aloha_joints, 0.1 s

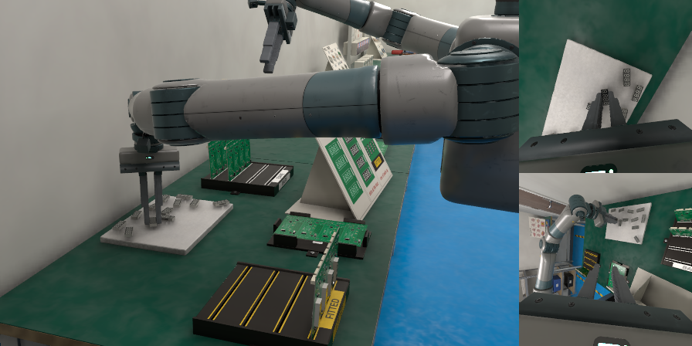R joints 98 52 -78 84 -47 87 30, 616 -235 368, -11 70 -71, 11 -70 -71, 30. L joints 84 11 -95 57 -93 81 -4, 753 74 37, 0 0 -100, 77 64 0, 15. Torso joints 665. Base. Camera 6 987 516, 44 -85 -30, -89 -46 1
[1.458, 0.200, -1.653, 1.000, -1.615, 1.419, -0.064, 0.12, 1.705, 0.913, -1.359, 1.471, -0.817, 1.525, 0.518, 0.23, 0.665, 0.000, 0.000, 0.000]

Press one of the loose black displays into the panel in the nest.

[1.491, 0.224, -1.643, 1.085, -1.601, 1.449, -0.038, 0.00, 1.705, 0.914, -1.359, 1.472, -0.817, 1.525, 0.519, 0.23, 0.666, 0.000, 0.000, 0.000]
